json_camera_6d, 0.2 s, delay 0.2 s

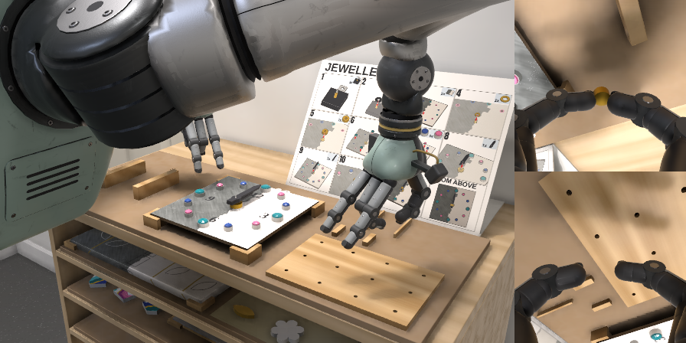R 205 82 807, 1 93 37, -88 18 -43, 23, tips 0 -21 129, 23 98 134, 0 19 131, -23 103 129. L -135 -40 1144, 1 93 37, -44 -33 84, 9, tips 0 15 129, 23 -79 145, 0 -11 130, -23 -86 142. Base. Camera 465, -1 -93 -36
{"right": {"position": [0.205, 0.082, 0.807], "rotation": [0.467, 0.325, -0.822, -0.884, 0.179, -0.431], "gripper": 0.023, "thumb": [0.000, -0.021, 0.129], "index": [0.023, 0.098, 0.134], "middle": [0.000, 0.019, 0.131], "ring": [-0.023, 0.103, 0.129]}, "left": {"position": [-0.135, -0.040, 1.144], "rotation": [-0.897, 0.170, -0.408, -0.442, -0.325, 0.836], "gripper": 0.009, "thumb": [0.000, 0.015, 0.129], "index": [0.023, -0.079, 0.145], "middle": [0.000, -0.011, 0.130], "ring": [-0.023, -0.086, 0.142]}, "base": [0.000, 0.000, 0.000]}

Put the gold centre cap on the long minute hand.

{"right": {"position": [0.205, 0.082, 0.807], "rotation": [0.467, 0.325, -0.822, -0.884, 0.179, -0.431], "gripper": 0.023, "thumb": [0.000, -0.022, 0.130], "index": [0.023, 0.102, 0.130], "middle": [0.000, 0.020, 0.131], "ring": [-0.023, 0.102, 0.129]}, "left": {"position": [-0.080, -0.003, 1.050], "rotation": [-0.910, 0.153, -0.385, -0.414, -0.320, 0.852], "gripper": 0.000, "thumb": [0.000, 0.011, 0.126], "index": [0.023, -0.077, 0.146], "middle": [0.000, -0.006, 0.127], "ring": [-0.023, -0.087, 0.142]}, "base": [0.000, 0.000, 0.000]}
